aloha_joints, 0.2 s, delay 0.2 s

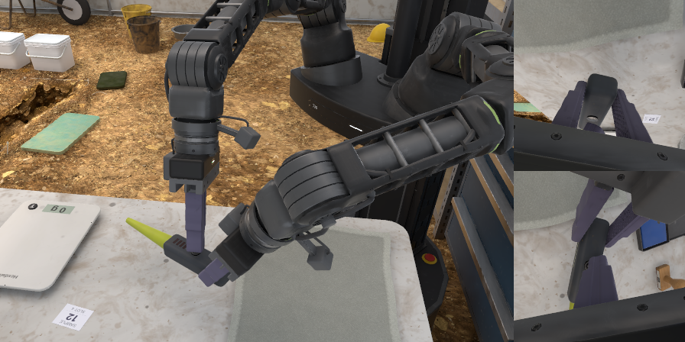R joints -30 76 -2 36 -11 59 78, 676 178 852, 24 24 -94, 66 66 35, 0. L joints 46 66 63 68 -46 65 -65, 661 213 818, 17 -53 -83, 95 30 0, 35. Torso joints 489. Camera 892 613 1319, -50 -65 -57, -79 61 0
[0.799, 1.155, 1.107, 1.184, -0.807, 1.129, -1.140, 0.32, -0.531, 1.319, -0.037, 0.628, -0.197, 1.032, 1.353, 0.00, 0.489]

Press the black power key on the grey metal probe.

[0.801, 1.156, 1.109, 1.184, -0.805, 1.129, -1.142, 0.00, -0.527, 1.339, -0.037, 0.611, -0.196, 1.028, 1.349, 0.00, 0.489]
